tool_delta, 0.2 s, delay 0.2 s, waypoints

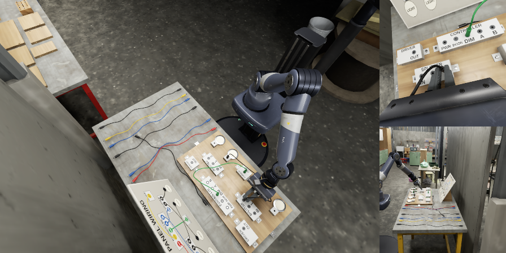R 290 930 161, -47 81 -36, -60 0 80, 11. Base. Camera 1008, 2 87 50, 100 -3 0

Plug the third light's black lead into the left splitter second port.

R495499506499500499490 B500499500
